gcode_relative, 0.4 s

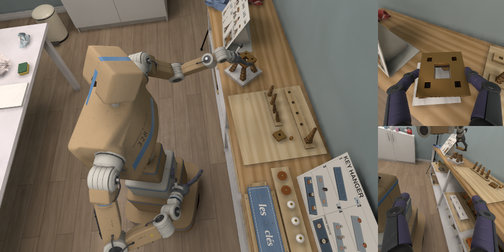R 269 -94 124, 11 94 -33, 98 -5 19, 126, tips 0 -74 146, 0 74 147. L 515 621 159, 54 54 -65, 70 -71 0, 85, tips 0 54 146, 0 -48 147. Base. Camera 469 -559 1381, -15 49 -86, 99 14 -9

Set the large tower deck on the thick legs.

T1 G91 G1 X0.1 Y0.4 Z0.0
T2 G91 G1 X-3.9 Y24.7 Z4.1 A0.2 B0.0 C1.6 S70.2
